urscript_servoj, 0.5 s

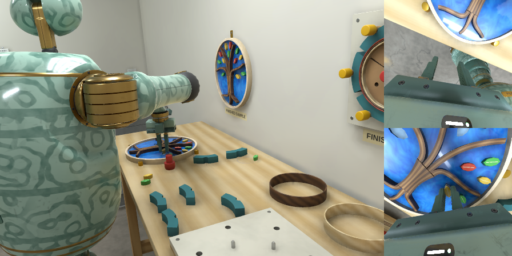R joints 95 -9 -104 61 -113 91 7, 493 90 32, 0 0 -100, 59 -81 0, 15. L joints 66 61 -58 133 128 -129 -85, 361 254 102, 1 0 -100, -32 -95 -1, 48. Torso joints 325. Base. Camera -279 -763 416, 72 64 -26, 65 -76 -8
servoj([1.6581, -0.1593, -1.8211, 1.0698, -1.9646, 1.5927, 0.1225]) # right
rq_move(221) # right
servoj([1.1595, 1.0609, -1.0075, 2.3272, 2.2372, -2.2599, -1.4756]) # left
rq_move(144) # left
set_torso([0.325])
set_base([0.000, 0.000, 0.0000])

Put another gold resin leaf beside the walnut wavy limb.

servoj([1.6395, -0.1642, -1.8285, 1.0576, -1.9708, 1.5778, 0.1245]) # right
rq_move(255) # right
servoj([1.1593, 1.0605, -1.0074, 2.3261, 2.2370, -2.2599, -1.4764]) # left
set_base([0.000, 0.000, 0.0004])
